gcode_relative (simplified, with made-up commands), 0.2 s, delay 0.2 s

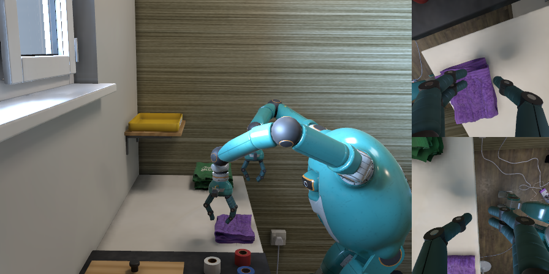R 363 -240 113, 0 0 -100, -100 -1 0, 29, tips 0 -24 145, 12 22 147, -12 22 147. L 534 180 93, -1 3 -100, 93 -36 -2, 46, tips 0 32 145, 12 -31 146, -12 -31 147. Base. Camera 595 1582 702, 0 -98 -21, -100 0 1

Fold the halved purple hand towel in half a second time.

T1 G91 G1 X0.0 Y0.0 Z0.0 A0.0 B0.0 C0.0 S29.0
T2 G91 G1 X0.3 Y-6.6 Z-6.7 A-0.5 B-0.4 C6.1 S40.7
T2 M100 (thumb) 0.0 -1.1 0.0
T2 M100 (index) 0.0 1.0 0.0
